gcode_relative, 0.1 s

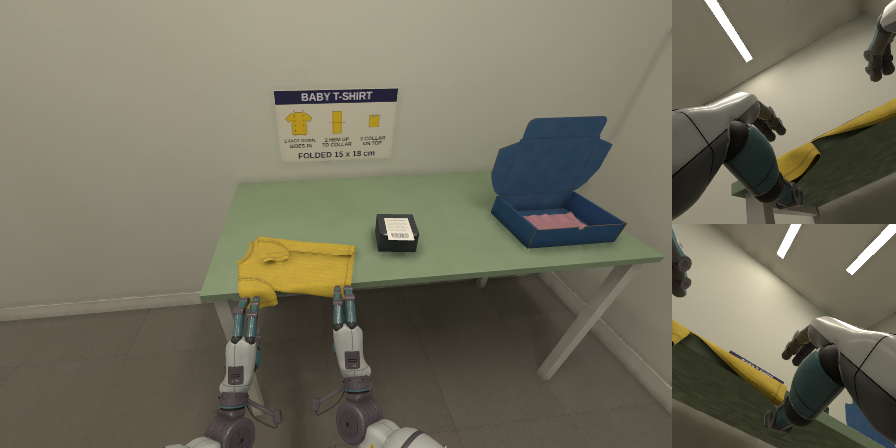R 736 -66 762, 100 -1 -4, 4 0 100, 87, tips 21 4 153, 30 112 155, 5 112 154. L 729 159 749, 100 -9 -3, -3 0 -100, 89, tips 21 -3 153, 30 -113 155, 6 -113 154. Base. Head -5 35. Camera 232 -8 1382, 82 -7 -57, -9 -100 0

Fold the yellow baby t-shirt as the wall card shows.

T1 G91 G1 X6.8 Y0.0 Z0.2 A0.0 B0.0 C0.0 S86.8
T2 G91 G1 X7.1 Y0.4 Z0.5 A0.0 B0.0 C0.0 S89.1
